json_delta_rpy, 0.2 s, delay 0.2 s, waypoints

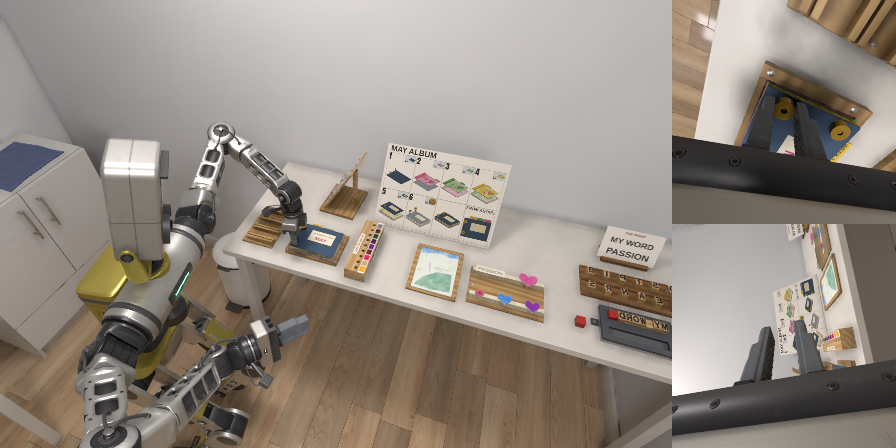R 432 -40 231, 76 65 -7, 3 -13 -99, 23. L 284 394 51, 0 0 -100, -3 100 0, 21. Base. Camera 616 -530 1079, -14 70 -70, 98 18 -2

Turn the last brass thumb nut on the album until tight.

{"right": {"position": {"x": 0.2, "y": -0.7, "z": -0.2}, "rotation": {"roll": 0.5, "pitch": 0.0, "yaw": -0.1}}, "left": {"position": {"x": -0.4, "y": 0.2, "z": -0.6}, "rotation": {"roll": 0.0, "pitch": 0.0, "yaw": 2.6}, "grip": 0.28}, "base": {"forward": -0.1, "left": 0.0, "turn_left": 0.0}}
